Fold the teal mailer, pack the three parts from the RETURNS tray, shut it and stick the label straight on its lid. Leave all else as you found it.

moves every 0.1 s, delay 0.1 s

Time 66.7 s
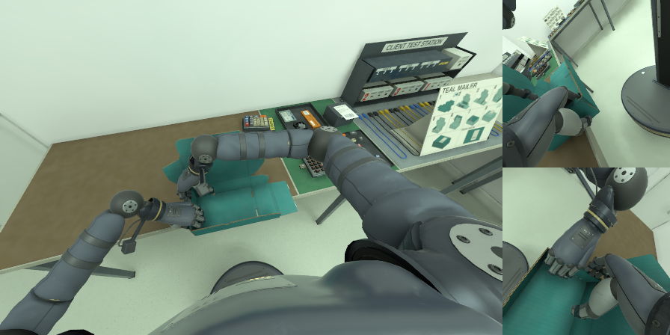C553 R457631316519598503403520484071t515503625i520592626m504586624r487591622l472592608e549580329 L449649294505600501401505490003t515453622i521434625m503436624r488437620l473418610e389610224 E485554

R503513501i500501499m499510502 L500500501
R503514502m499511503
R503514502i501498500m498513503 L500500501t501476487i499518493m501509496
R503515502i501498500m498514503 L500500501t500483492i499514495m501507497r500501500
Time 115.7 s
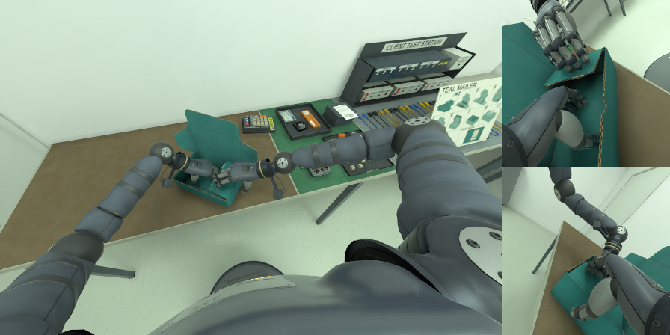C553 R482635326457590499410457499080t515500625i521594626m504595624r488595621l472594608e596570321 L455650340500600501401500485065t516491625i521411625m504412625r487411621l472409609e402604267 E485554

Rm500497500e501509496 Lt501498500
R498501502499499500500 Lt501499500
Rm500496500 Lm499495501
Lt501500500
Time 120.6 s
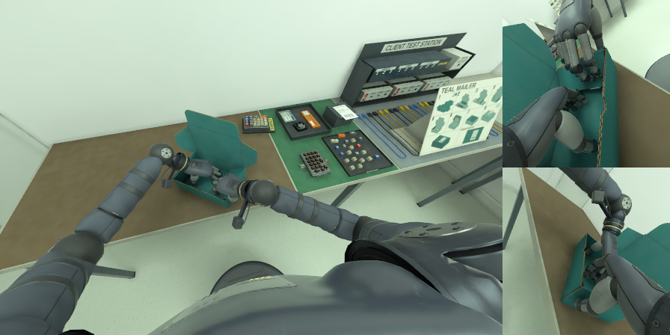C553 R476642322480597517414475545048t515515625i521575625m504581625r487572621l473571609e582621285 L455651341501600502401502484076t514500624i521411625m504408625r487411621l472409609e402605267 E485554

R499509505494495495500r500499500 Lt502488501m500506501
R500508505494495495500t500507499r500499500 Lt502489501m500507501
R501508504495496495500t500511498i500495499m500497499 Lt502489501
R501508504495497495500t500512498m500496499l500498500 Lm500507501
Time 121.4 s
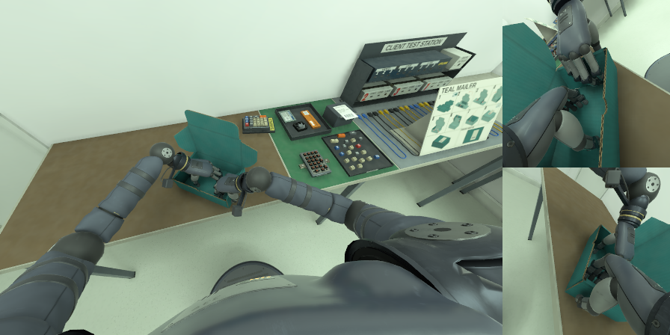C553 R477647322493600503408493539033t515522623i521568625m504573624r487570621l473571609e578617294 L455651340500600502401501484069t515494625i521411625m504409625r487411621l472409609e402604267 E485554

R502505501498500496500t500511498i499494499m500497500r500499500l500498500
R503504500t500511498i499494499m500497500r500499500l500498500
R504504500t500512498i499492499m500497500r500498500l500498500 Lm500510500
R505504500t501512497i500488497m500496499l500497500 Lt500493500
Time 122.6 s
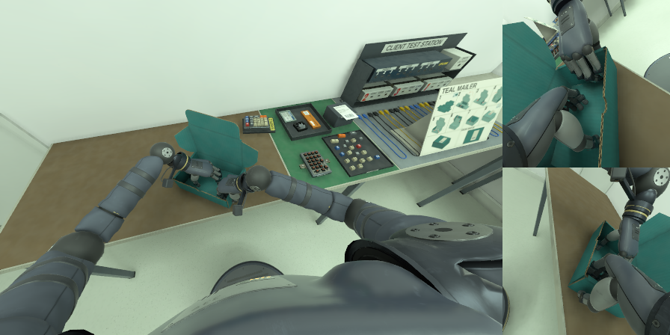C553 R480648321499600500408499538021t515531623i521566625m504567624r487567621l473565609e579616295 L455651340500600501401500484064t516493624i521411625m504416625r487411621l472409609e403604267 E485554

R502499499500496499500 Lt499498501m500497501
R502498499499496499500t501518494i499480493m500493498r500497500 Lt499499501m500496501
R502497499499497499500t501519493i499479493r501497499 Lm500495501
R501496498499497500500t501522492i499476492m500490497r501496499l500497500 Lt499500501i500502501m500494502
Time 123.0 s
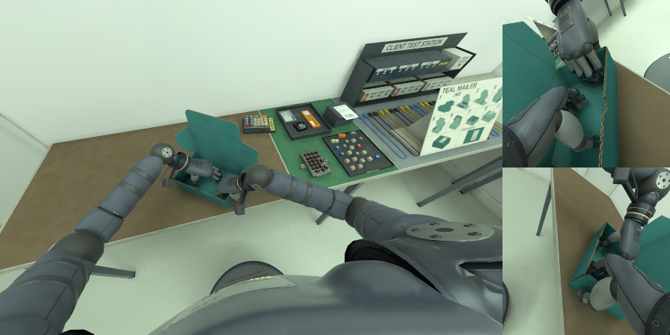C553 R480648321500600500406500534017t515534622i521566625m504566624r487565621l473565609e579615295 L455651340500600501401500484064t516492624i521411625m504416625r487411621l472409609e402604267 E485554

R500495499500497501500t501521492i499476492l500496500 Lm500493502
R499496499501498505500t502521491i499477491m500492497l500496500 Lt498501500m500492501
R499496500503499509500t502523490m500495499r500499500l500496500 Li499502500m499491501
R500498500503499510500t503525489i500482492m500496500r500499500l500497500 Lt498502500m499490501
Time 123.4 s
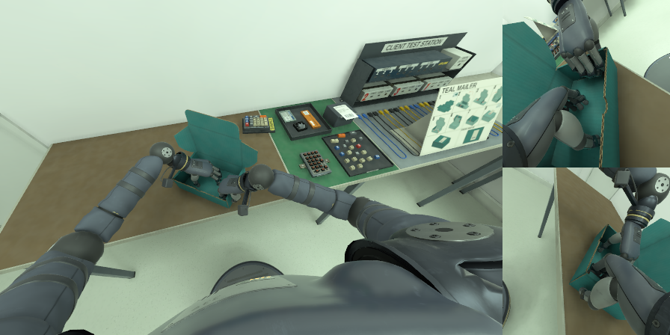C553 R481647320496600501405496531004t514537622i520557624m504557621r488562620l473561609e581615295 L455651340500600501401500484065t516493625i521412626m504415625r487411621l472409609e402604267 E485554

R500498500503499509500t503526489i500481492l500497500
R499499501501500503500t504527487i500479491m500494498r500499500l500497500 Lt498502500m500492501
R497500502499500497500t504528487i499477490m500492497r500498500 Lm500492501
R496502500497499494500m500492497l500497500 Lt498503500m500492501
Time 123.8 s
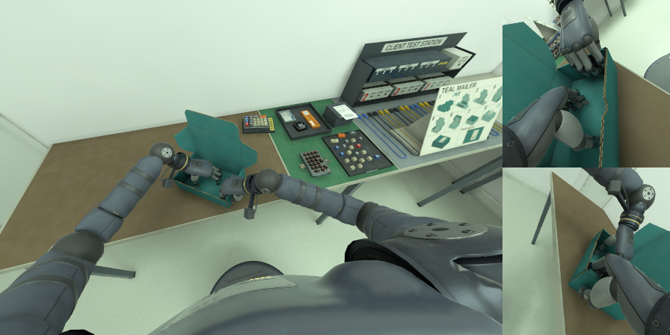C553 R481647321488599504406488531004t516538623i524557625m504557623r488561620l473557609e585615292 L455651340500600501401500484066t515494625i521412626m504412625r487411621l472409609e402604267 E485554

R497502501497499494500t502526489i497479491m501493498 Lm500492501
R498503501498500496500t503523490i498483493m501495498 Li500500499
Rt502519492i499486494m501496498
Rt502515495i500488496m500497499r499501501 Lt498504500
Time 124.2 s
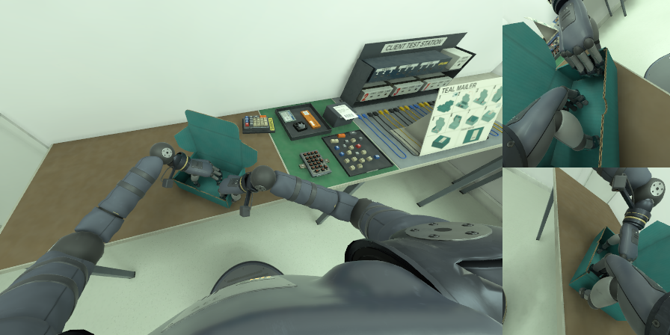C553 R480647320494600502405494531004t514537623i520556625m505556623r488559620l473555609e582615294 L455651340500600501401500484067t515493625i521412625m504411625r487411621l472409609e402604267 E485554

Rt502512496i500490496m500498499 Li500499500
Rt502509497i499491496m500499499 L497510499t498507500i500497501m500491501r500498500l500497499
Rt502508498i499492497 L498491499499501500500t498508499m500490501
Ri499491497 L501471500499504501500t498509499m500490501r500498500l500498499
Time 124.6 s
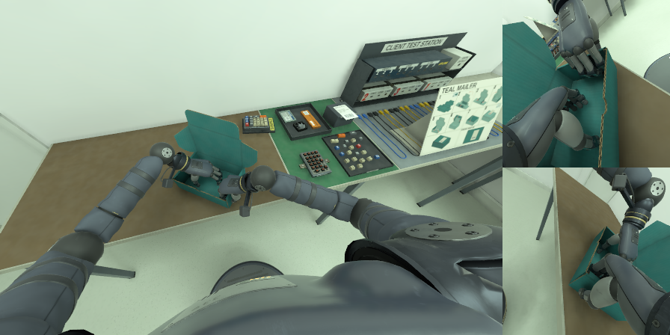C553 R480647320494600502405494531005t514536623i521556625m505556623r487560621l473555609e582615294 L455650340500600501401500484072t514496625i521410625m504409625r487410621l473408608e402604267 E485554

Rt502513496i499490496m500498499r500499500 L509460504500510504500t501501500m500499500
Rt502517494i499489496 L515463506501517508500t501498500m500506499
Rm500497499 L518470508501520510500t502497500m500507499
Rr500499500 L519474508501520510500t501498500
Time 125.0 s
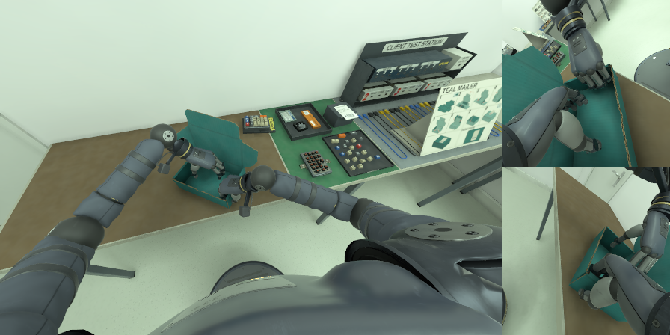C553 R480647320495600502405494531005t514536624i521555625m505555623r487559621l473555609e582615294 L459636341492600502400492502077t514499624i521409626m504405626r487409621l473407608e403598273 E485554

Rt502515495 L522476506500520509500l500501500
L527480503500518508500
Rt502514496r500499500 L538490496500512506500l500501501
Rt502513496i500490496 L542500490501506503500l500501501
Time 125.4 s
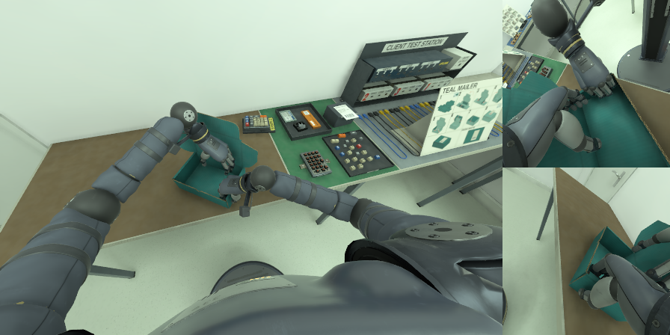C553 R480647320495600502405494531005t514536624i521555625m505555623r487559621l473555609e582615294 L469626343480598506406479528074t515498624i521409626m504408625r487409621l473408608e413590286 E485554

Rt502512496 L527503491
L508502497500501500500l500499500
Rt502511497i499491497r500499500 L500501500
Rt502511497m500498499
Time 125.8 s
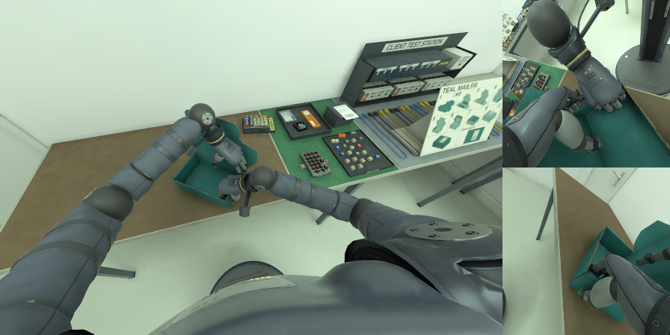C553 R480647320495600502405494531005t514535624i522555625m505555623r487558621l473555609e582615294 L478627340479597507408477532074t515498624i521409626m504408625r487408621l473408608e419590289 E485554

L500501500
L499502500
Rt501510497i499492497 L499505501
Rt501509497 L499508501
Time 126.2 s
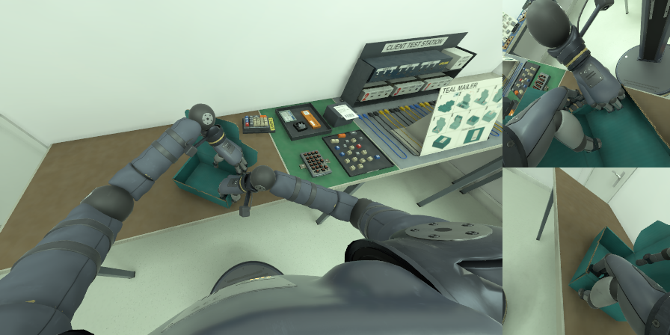C553 R480647320494600502405494531005t515535624i521555625m504555623r487557621l473555609e582615294 L478628340479597507408478532074t515498624i521409626m504408625r487408621l473408608e419590289 E485554

R501504500i499493497m500499500 L500509500
R501505501t502508498 L500510500
R501505501t502509497 L499510500
R501505501t502511497i500492497m500498499 L499512501
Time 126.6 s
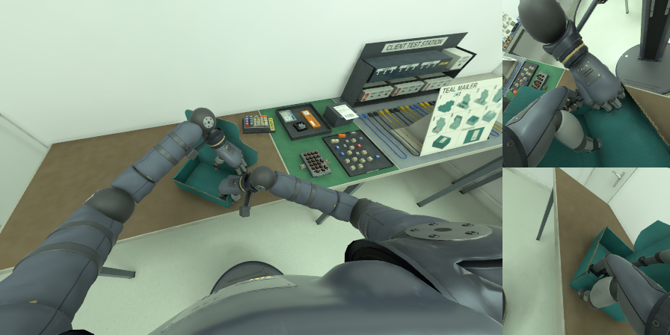C553 R480647320494600502405494531005t514535624i520555625m504555623r487557621l473555609e582615294 L479631341480598508408478532074t515498624i521409626m504410624r487408621l473408608e419591288 E485554

R501506501i500491497 L498514501
Rt502512496i500490496m500497498r500499500l499499500 L497514501m500497502
Li500497500m500495503
Lm500494503
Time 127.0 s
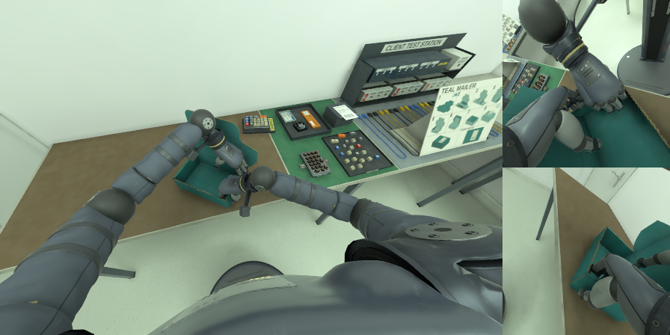C553 R480648321494600502405494531005t514535624i521555625m504555623r487557621l472554609e582615294 L479631341482598508407480532071t515498624i521411626m504413624r487408621l473408608e419592289 E485554

Lm500493503
Rt502515496i499489496m500496498r500499500 Li500496499m499492503
Li500495499
Rt502515495 L495506501m499491503e497496501
